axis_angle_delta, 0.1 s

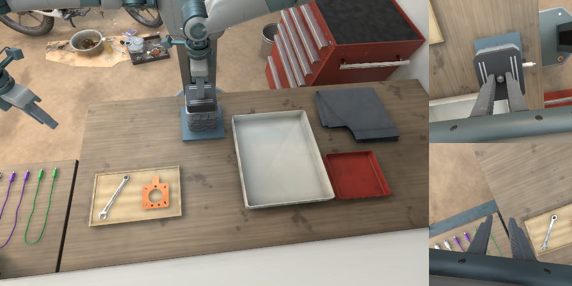R 558 -511 227, 0 0 -100, 52 85 0, 33. L 480 -20 217, 0 0 -100, -100 5 0, 22. Base. Camera 973 -44 813, -43 7 -90, 12 99 2

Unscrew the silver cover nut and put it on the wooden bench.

right position: 0.0 0.0 0.0; rotation: -0.91 -0.05 0.41 0.1
left position: 0.0 0.0 0.0; rotation: 0.00 0.00 -1.00 21.0; gripper: 2.7
base: 0.0 0.0 0.0
